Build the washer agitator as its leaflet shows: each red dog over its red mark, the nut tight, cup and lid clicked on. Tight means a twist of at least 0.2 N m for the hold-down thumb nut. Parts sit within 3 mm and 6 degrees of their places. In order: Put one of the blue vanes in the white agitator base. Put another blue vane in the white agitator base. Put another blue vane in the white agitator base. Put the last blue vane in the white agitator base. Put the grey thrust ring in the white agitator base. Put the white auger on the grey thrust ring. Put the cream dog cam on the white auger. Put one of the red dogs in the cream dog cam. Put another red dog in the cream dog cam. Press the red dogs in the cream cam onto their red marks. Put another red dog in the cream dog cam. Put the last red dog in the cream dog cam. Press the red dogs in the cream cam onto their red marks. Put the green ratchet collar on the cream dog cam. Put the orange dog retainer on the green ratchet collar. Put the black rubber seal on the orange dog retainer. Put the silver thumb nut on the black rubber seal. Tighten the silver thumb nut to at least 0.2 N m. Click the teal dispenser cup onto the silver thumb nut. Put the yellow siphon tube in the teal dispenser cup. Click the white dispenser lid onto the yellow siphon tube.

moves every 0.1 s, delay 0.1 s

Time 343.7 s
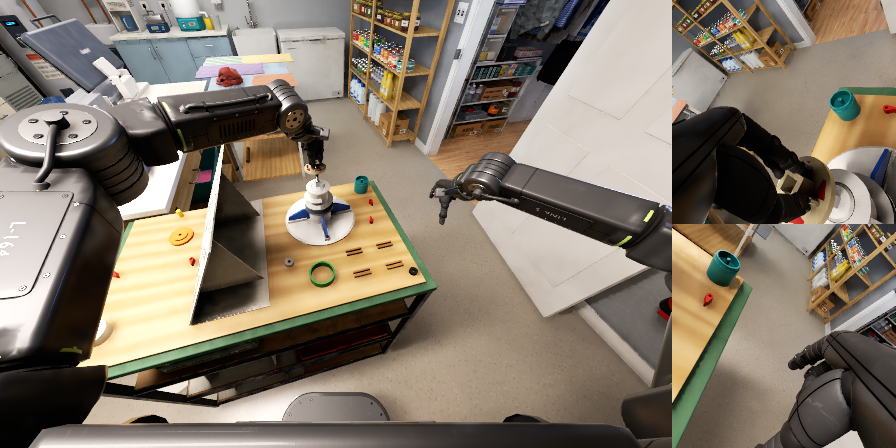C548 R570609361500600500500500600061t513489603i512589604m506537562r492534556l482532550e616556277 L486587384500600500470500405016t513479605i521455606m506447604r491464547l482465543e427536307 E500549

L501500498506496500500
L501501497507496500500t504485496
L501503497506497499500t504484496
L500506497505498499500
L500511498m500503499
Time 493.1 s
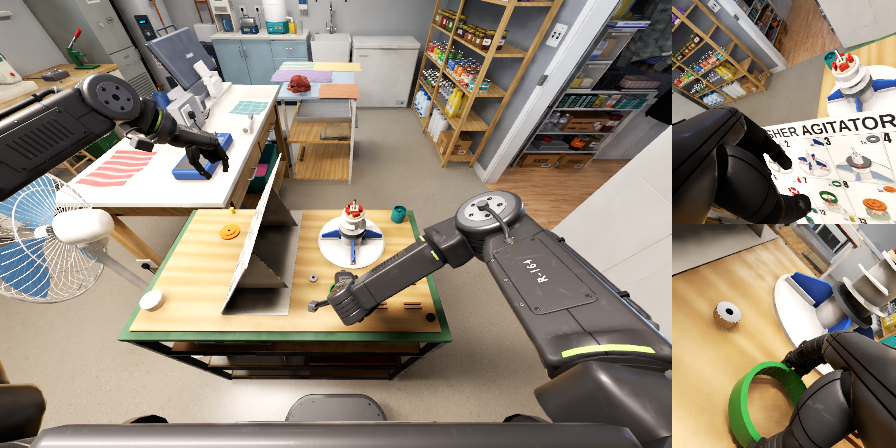C548 R504653321500600500500500600064t513502605i520579605m505579605r492534548l482534543e567565309 L430578360501600501423502436015t513480605i513441606m505463562r491466556l482467550e385546278 E500549

R501445532
R502444534
R502443535
R502442535
R502442535
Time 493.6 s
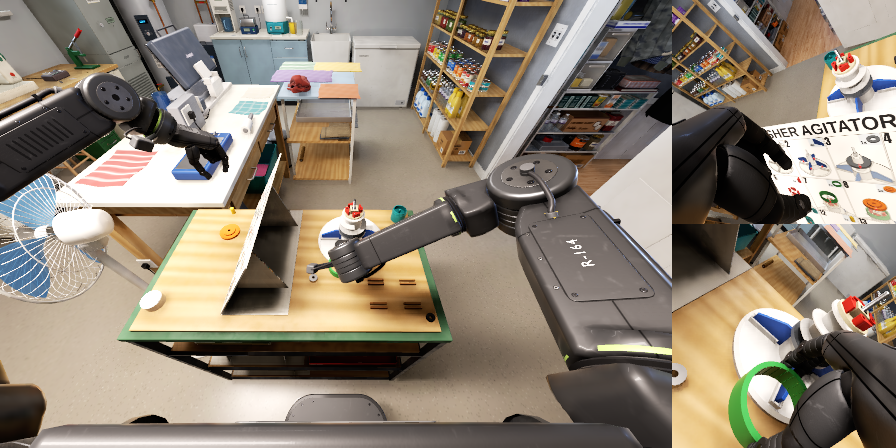C548 R504629336500600500500500600064t513502605i520579605m505579605r491535548l482535543e572549309 L430578360501600501423501436015t513480605i513441606m505463562r491466556l482467550e385546278 E500549

R501443535
R501443535
R502448538
R505458543
R508471550
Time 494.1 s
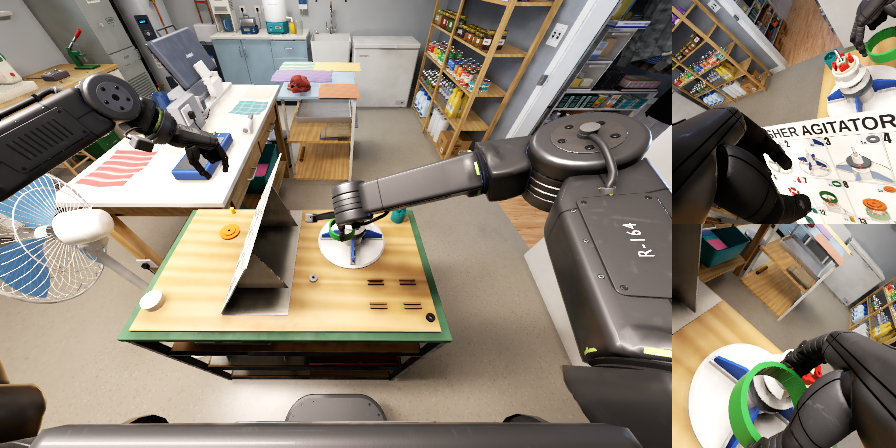C548 R505609350500600500500500600064t513502605i520579605m505579605r491535548l482535543e574537307 L430578360501600501423502436015t513480605i513441606m505463562r491466556l482467550e385546278 E500549

R510483556
R514498555
R518512546
R520525531
R520536515
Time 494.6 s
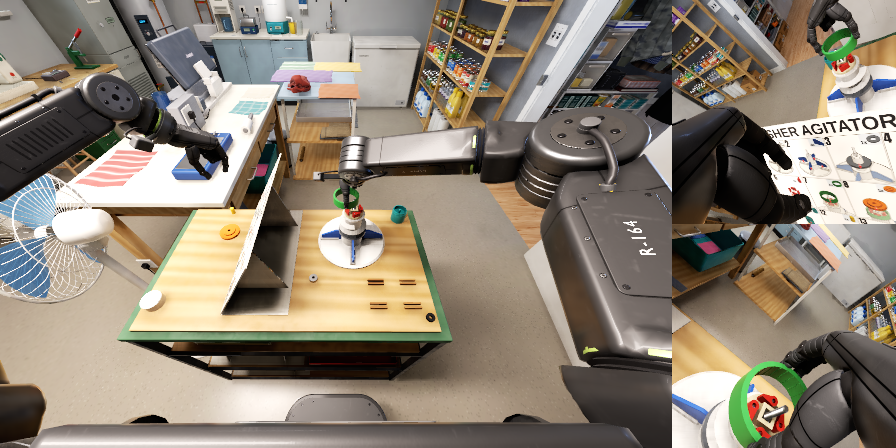C548 R509606371500600499500501600064t513502605i520579605m505579605r491535548l482535543e572540308 L430578360501600501423501436015t513480605i513441606m505463562r491466556l482467550e385546277 E500549

R516535504
R511524499
hold
L501499499
hold
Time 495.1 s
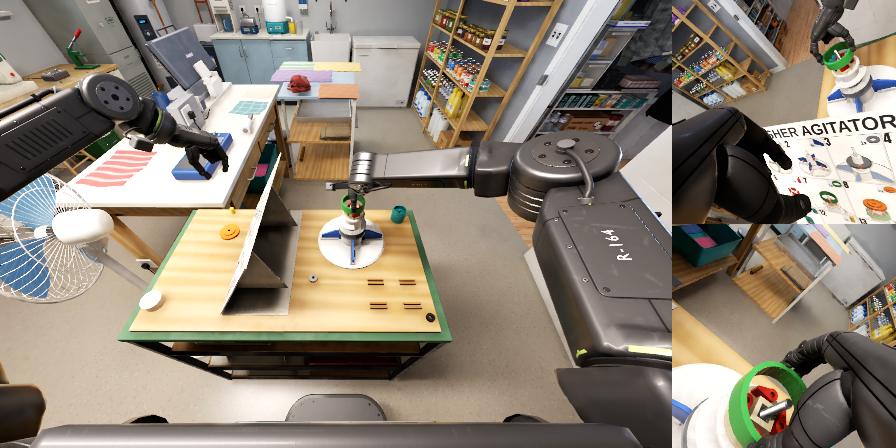C548 R513616373500600500500500600064t513502605i520579605m505579605r491535548l482535543e573545309 L430578360501600501423501436015t513480605i513441606m505463562r491466556l482467550e385546277 E500549

hold
R502501499
R503502499
R503506499
R503509499
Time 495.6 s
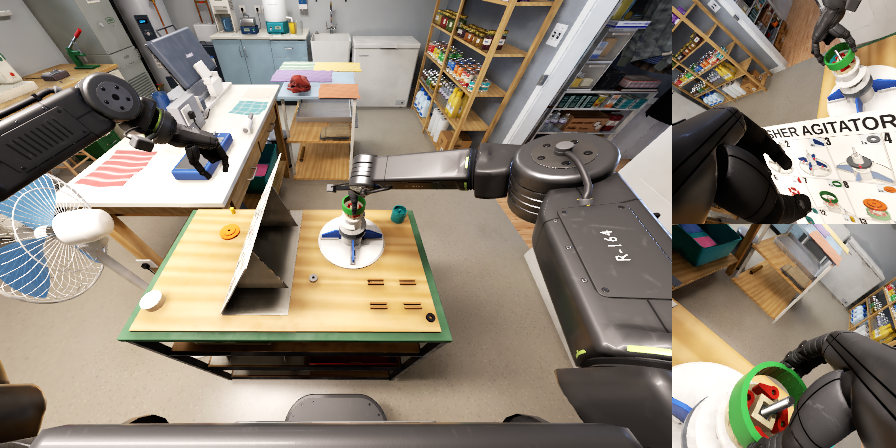C548 R514617373500600500500500600064t513502605i520579605m505579605r491535548l482535543e573546309 L430578360501600501423501436015t513480605i513441606m505463562r491466556l482467550e385546277 E500549

R502511499
R501510499
R501507498
hold
hold
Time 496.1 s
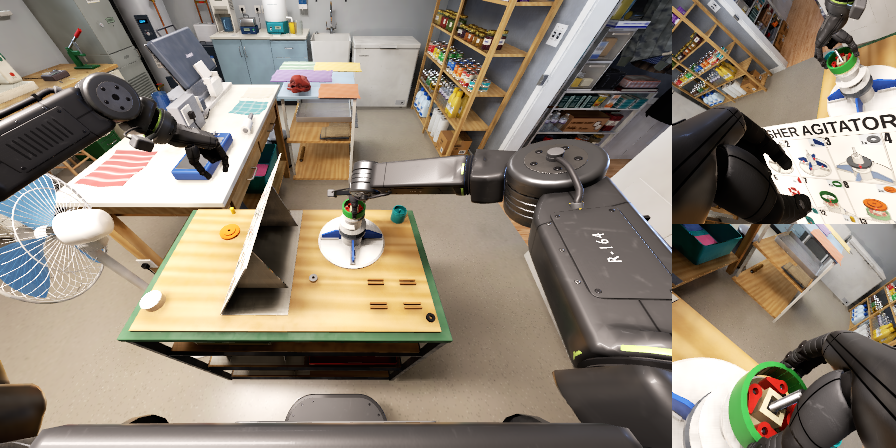C548 R514621373500600500500500600064t513502605i520579605m505579605r491535548l482535543e573548309 L430578360501600501423501436015t513480605i513441606m505463562r491466556l482467550e385546277 E500549

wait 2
R501501499501500501500
R502503499
R502506499
R501507499t502520499m500491499r500501499
R501505499
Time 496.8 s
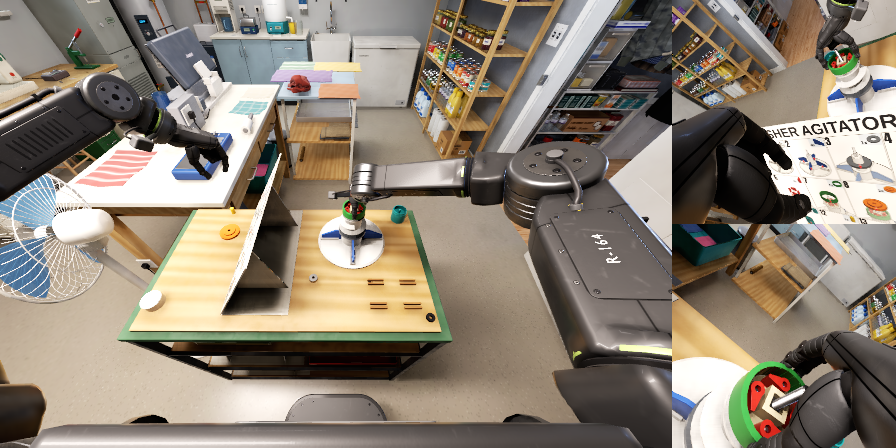C548 R514623373499600501500499600064t513502605i520579605m505579605r491535547l482535543e573549309 L430578360501600501423501436015t513480605i513441606m505463562r491466556l482467550e385546277 E500549

hold
hold
hold
Lt500501500i499498500m500500501
Lt499507501i500491501m500499510
Lt499518501i500481501m499491527
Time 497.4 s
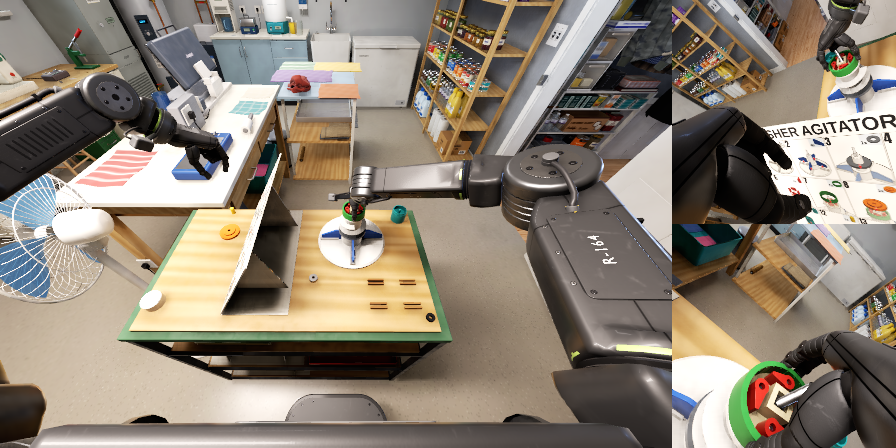C548 R514623374499600501500499600064t514502605i520579605m505579605r491536547l482535543e573550309 L430578360501600501423501436018t513482605i513438606m505464565r491466556l482467550e385546278 E500549

Lt500525499i503476499m498467539
Lt501523497i506480497m500451530
Lm501462513
Li504495499m502477502
Rt500520499i499490501
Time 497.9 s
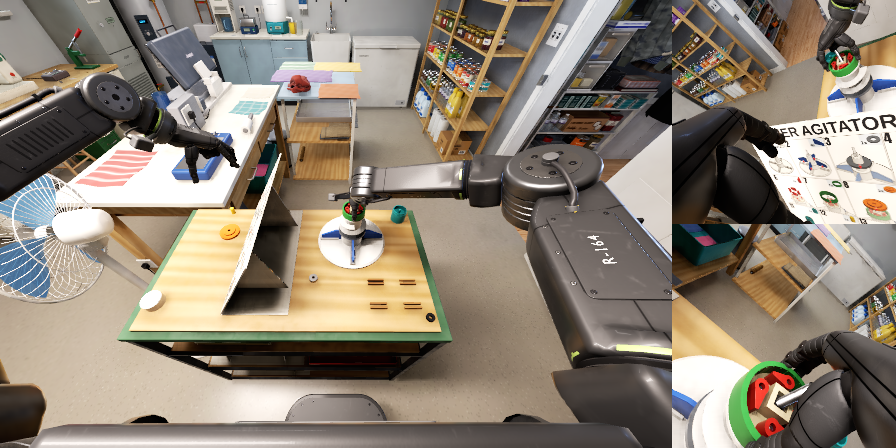C548 R514623374499600501500499600064t514502605i520579605m505579605r491536547l482535543e573550309 L430578360501600501423501436080t513510603i519412605m505415605r491466556l482467550e385546278 E500549

hold
hold
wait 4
Rt499513500i499494501m500494500 L495514503500492500500t499498501i500502501m500502500
Rt500503500i500498500m500499500 L489528508500485500500
Rt500499500i500501500m500501500 L484540511500480500500
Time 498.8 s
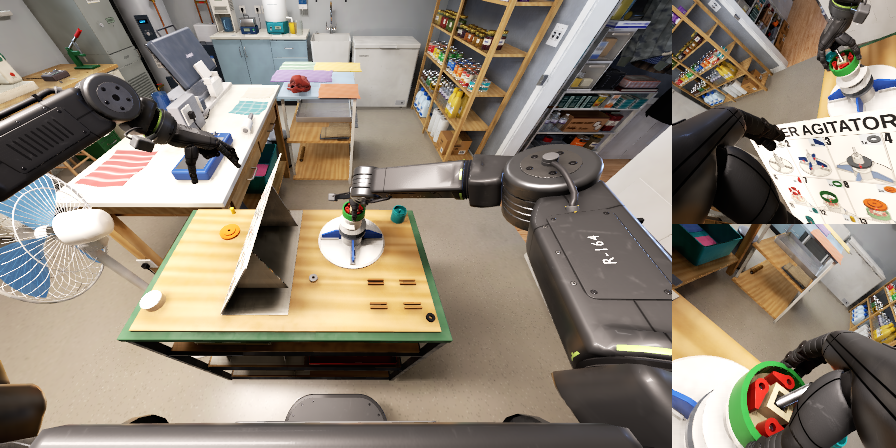C548 R514623374499600501500499600065t514502605i521580606m505579605r491536547l482535543e573550309 L429580361501600501426501433080t513510603i520411605m506412606r491466556l482467550e384547277 E500549

R501499499t500499500i500501500m500501500 L482544513500478500500
R501494499t500498500i500502500m500502500 L482546513500477500500t500499500
R501487499t500498500i500502500m500503500 L482545513500477500500
R504475498t500493500i500506500m500506500r500500501l500500501 L482546513500477501500
R509466497i499504500m500504500r500497503l500499503e509479496 L482546513501477501500
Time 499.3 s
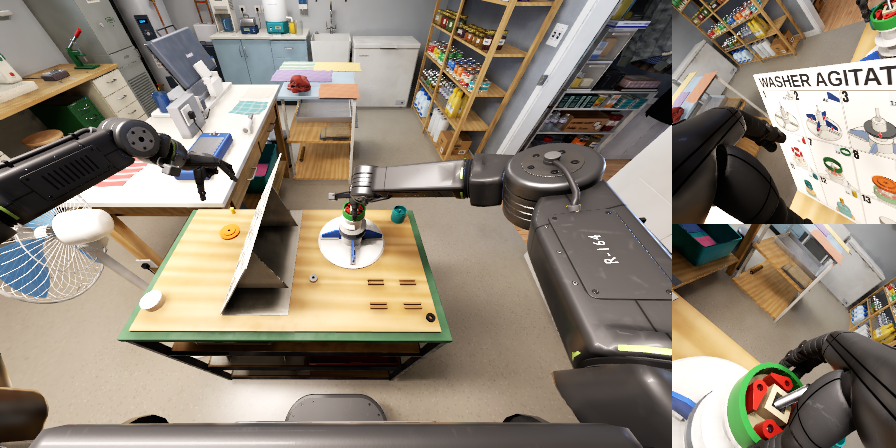C548 R514621373499600501500499600072t514498604i521583605m505583605r491536547l482535543e574548309 L421598367502600500450501413080t512508604i520413605m506413606r491466556l482467550e384553276 E500549

R524468493t499496500i499501500r500498505e520477492 L482546513501477501500
R540475489r500499503l501499504e534481486 L482546513501477500500
R554486486r500500502 L482546513501476500500
R564493484499500499500r500500502l501499503 L482545514501476501500
R569498482l500499502 L482546513501477501500e514515516
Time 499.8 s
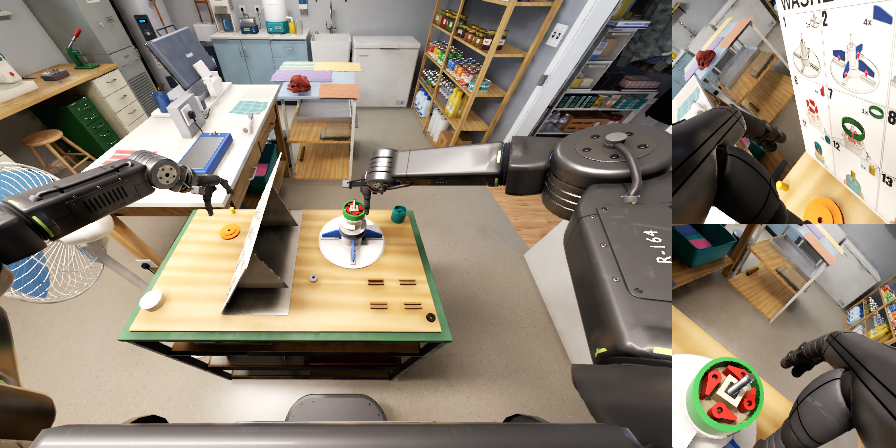C548 R527611371499600501500499600080t513493604i520585605m505586605r491534552l482533548e588541303 L414617373501600500480501402080t512508604i520413605m506413606r491466556l482467550e387558280 E500549

R571500482r500500502 L482546513501477501500
R570504482r500500502l500500501 L481546513501477500500
R570507482 L481546513501477500500
R569511482499499500500 L481545514500477501500
R566513482 L482545513500477501500
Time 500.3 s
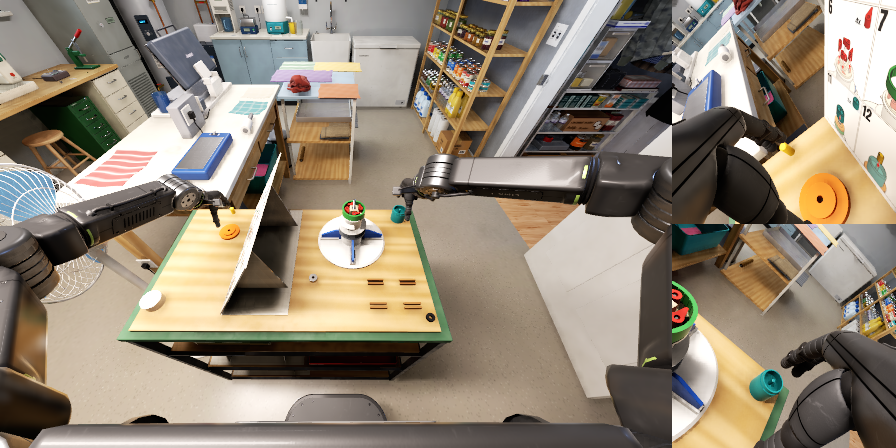C548 R555612364500600501500499600080t513493604i520585605m505586605r492534555l482533550e608542288 L405636379501600501512501401080t512508604i520413605m506413606r491466556l482467550e394566287 E500549

R548510487e523504475 L486544511501481501500
L490540508501485501500
L493529504
R502500498
hold
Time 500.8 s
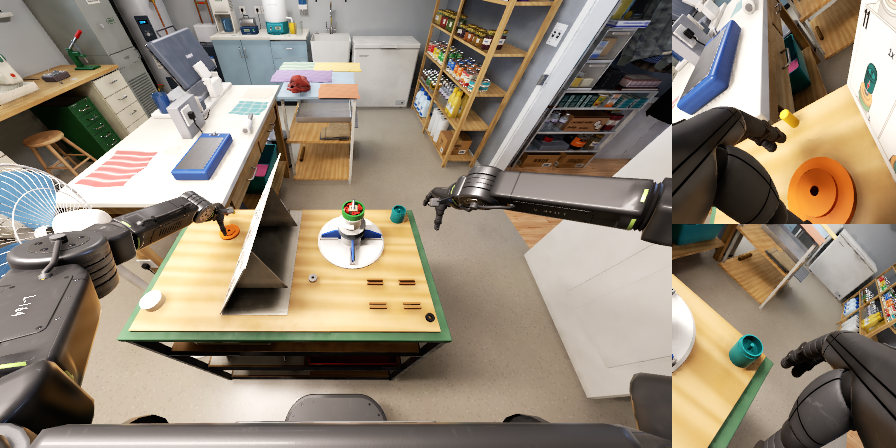C548 R569615360500600500499500600080t513493604i520585605m505586605r492534555l482533550e613543281 L400652383500600501534501406080t512508604i520413605m506413606r491466556l482467550e403575292 E500549

hold
hold
hold
L502502498
L503505498499500500500
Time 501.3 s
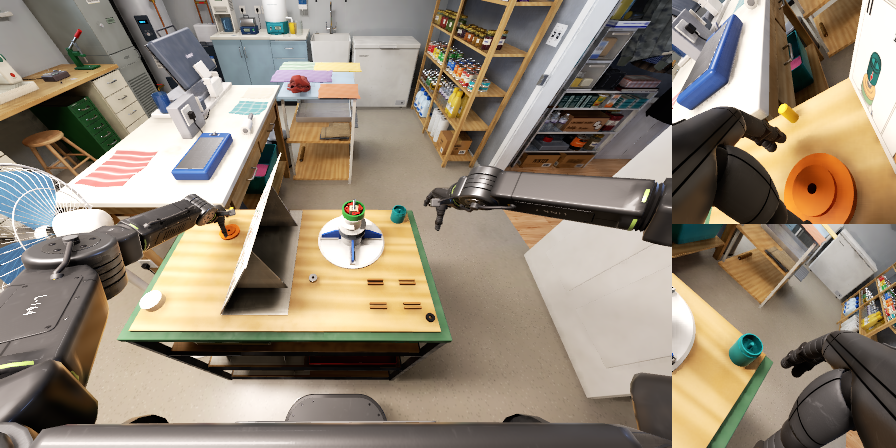C548 R569615360500600500499500600080t513493604i520585605m505586605r492534555l482533550e614543281 L400653383500600501534501406080t512508604i520413605m506413606r491466556l482467550e403575292 E500549

L502512498
L502517498
L501520498
L501518498
L501512498
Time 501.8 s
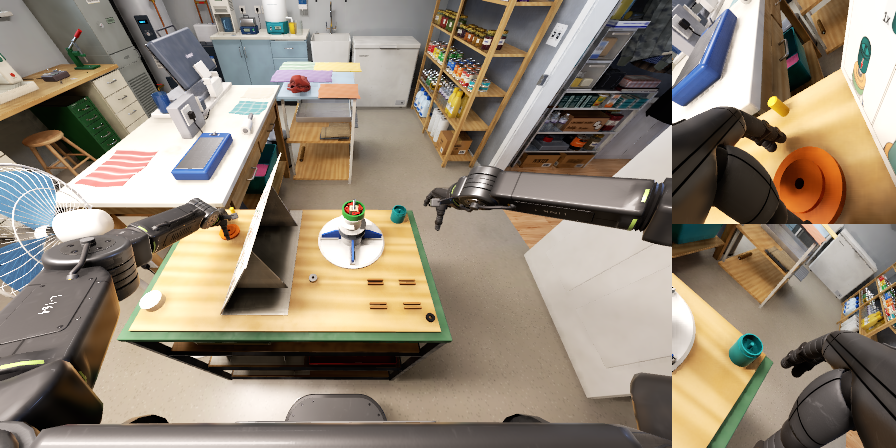C548 R569615360500600500499500600080t513493604i520585605m505586605r492534555l482533550e614543281 L401659383500600500534500406080t512508604i520413605m506413606r491466556l482467550e408580294 E500549

L500505498500499501500
hold
L500500498
L500500498500500500500
Lm499500500
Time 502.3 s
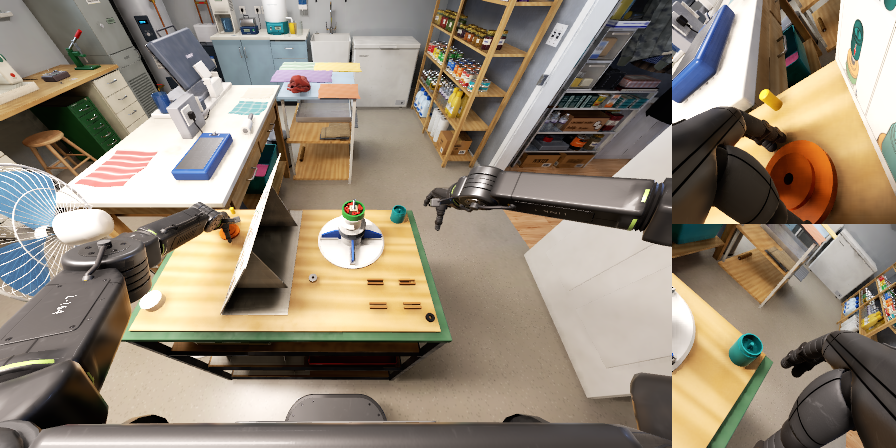C548 R569615361500600500499500600080t513493604i520585605m505586605r492534555l482533550e613543282 L400661383499600500535500406080t512508604i520413605m506413605r491466556l482467550e409581294 E500549

hold
Lt500492501i500505501m500505500
Lt500486501i500511500m500511500
Lt500487500i500511500m500512500
Lt500499500i500509499m500513500
Lt500498500i500500501m499500500
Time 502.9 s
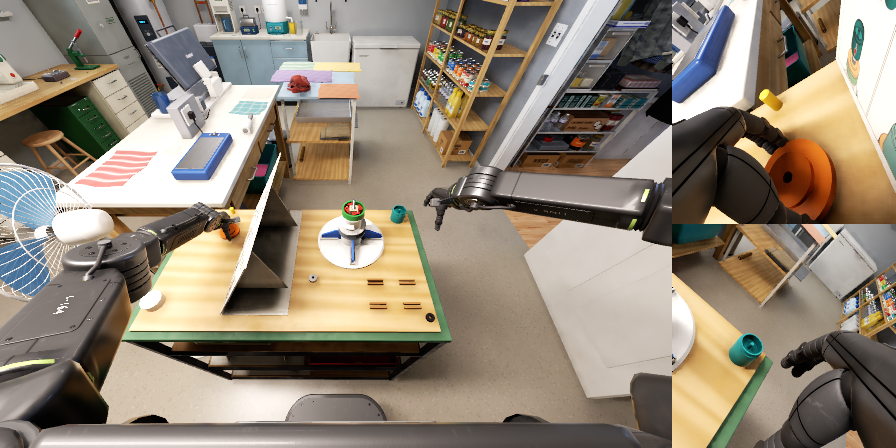C548 R569615360500600500499500600080t513493604i520585605m505586605r492534555l482533550e613543281 L400661383500600501534501406066t512500604i520422605m506420605r491466556l482467550e409581294 E500549

Lt501494501i500500501r500500498l500500498
hold
Lt500492500i499504500m500500501r500500497l501500498
Lt500493500m500502500l501499498
Lr500500498
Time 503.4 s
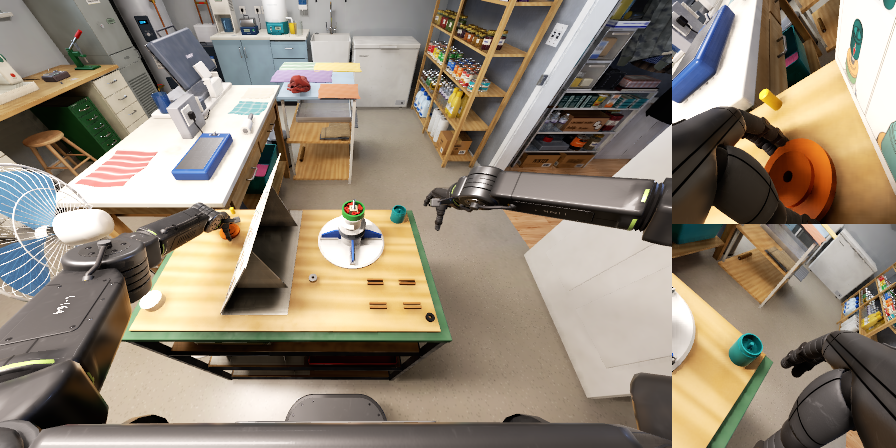C548 R569615361500600500499500600080t513493604i520585605m505586605r492534555l482533550e613543282 L400661383500600500534501406066t513498604i520420605m505419605r491466553l482467547e409581294 E500549

L501498498r500499498l500499498
L504486496
L509471494e478477495
L516455490e469467491
L522445485e467463488
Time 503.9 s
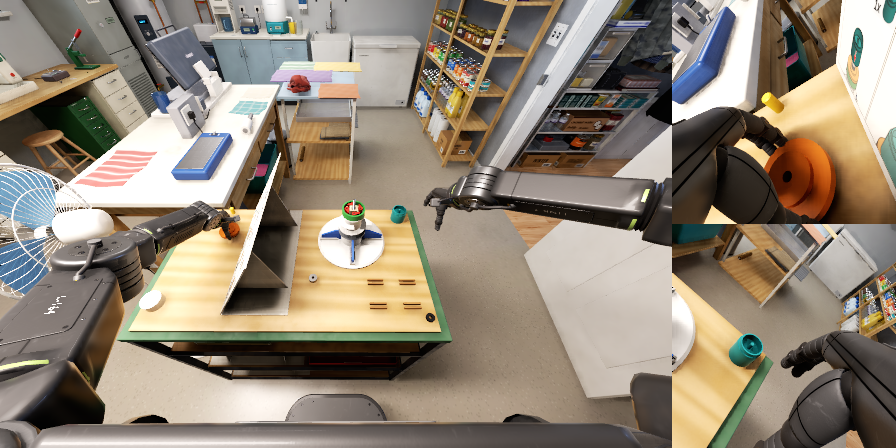C549 R569615360500600500499500600080t513493604i520585605m505586605r492534555l482533550e614543281 L402656382499600500534501406066t512498604i520420605m505419605r492466551l482466546e403575292 E500549

L527439482e470464486
L530436481e475466487
L531435481
L531435481
L531435481
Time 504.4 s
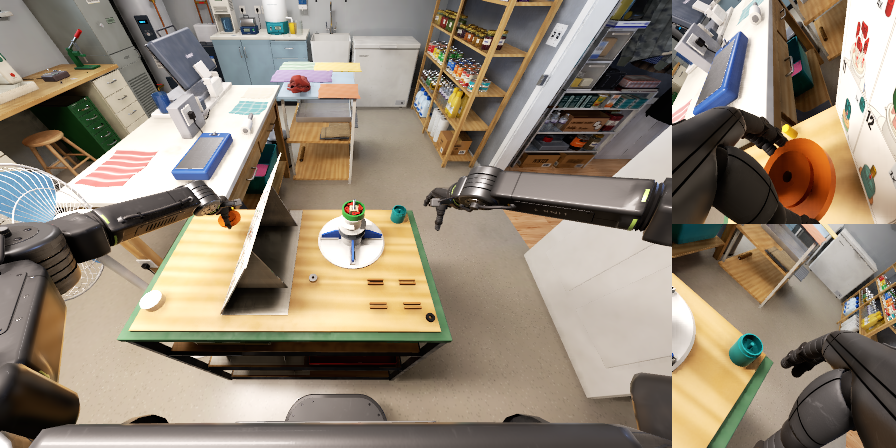C548 R569615360500600500499500600080t513493604i520585605m505586605r492534555l482533550e614543281 L413632376499600501535501406066t512498604i520420605m505419605r492466551l482466546e392562286 E500549

L531435482
L531435482e495474497
L530435482e497475498
L530435481e500474500
L531436481500500500500e502470501
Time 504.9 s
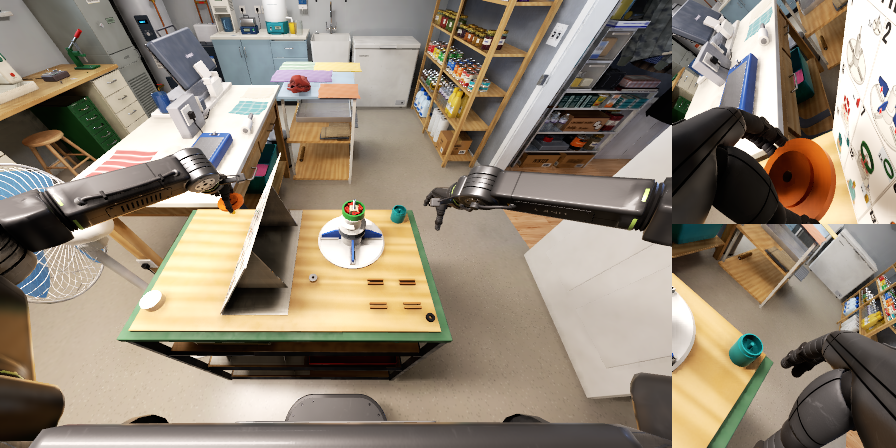C548 R569615360500600500499500600080t513493604i520585605m505586605r492534555l482533550e614543281 L425607369500600501535501406066t512498604i520420605m505419605r492466551l482466546e389552284 E500549

L533439481e507461504
L537444483e512454506
L546457485e522452513
L555472488e531453518
L563485490e541456523
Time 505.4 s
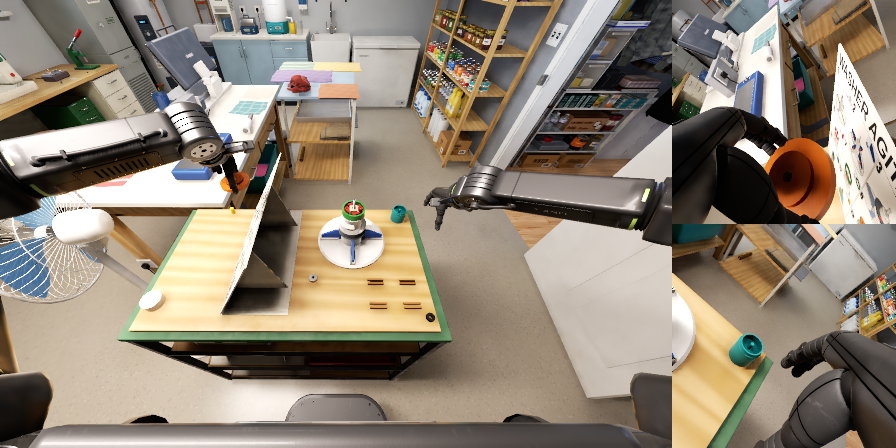C548 R569615361500600500499500600080t513493604i520585605m505586605r492534555l482533550e614543282 L440585363500600502535502406066t512498604i520420605m505419605r492466551l482466546e395535287 E500549

L567493492e547465526
L569497492e549476527
L570498493e551486528
L569501494t499494500m501502500r500500499e552494527
L568506497e555500526
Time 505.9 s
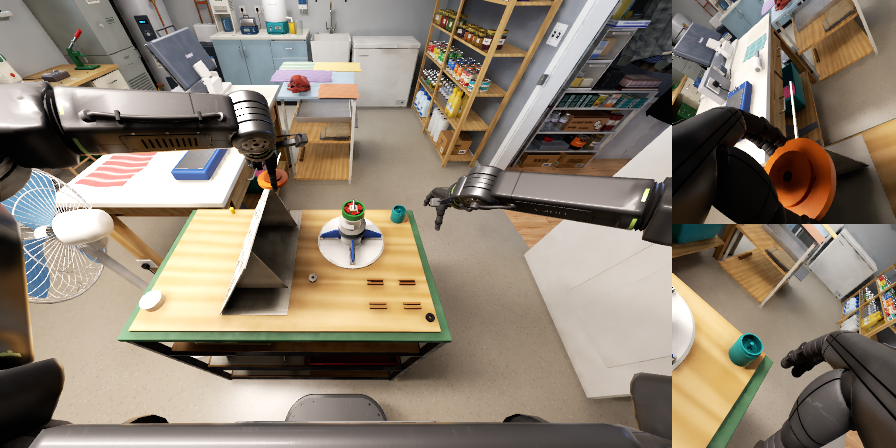C548 R569615360500600500499500600080t513493604i520585605m505586605r492534555l482533550e613543281 L470583360499600501535501406066t512498604i520420605m505419605r492466551l482466546e414525298 E500549

L565515504e557508525
L561524511501501499500e558515524
L557532517
L555536521
L553538523
